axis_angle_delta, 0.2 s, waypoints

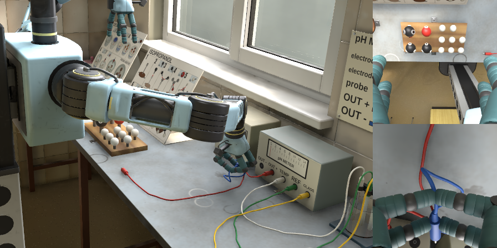R 544 -210 41, 16 6 -99, -33 94 0, 0, tips 19 -5 106, 19 5 106, -19 11 107, -19 -11 107. L 381 265 377, 0 0 -100, 0 -100 0, 112, tips 19 66 131, 19 -66 131, -19 -66 131, -19 66 131. Base. Camera -249 -1173 663, 50 79 -36, 85 -52 5

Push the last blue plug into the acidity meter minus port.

right position: 2.7 -0.4 -1.5; rotation: 0.01 -0.08 -1.00 16.6; thumb: 0.0 1.2 -1.1; index: 0.0 -1.9 -1.9; middle: 0.0 -2.1 -2.0; ring: 0.0 2.0 -2.0
left position: 0.0 0.1 0.0
base: 0.0 0.0 0.0
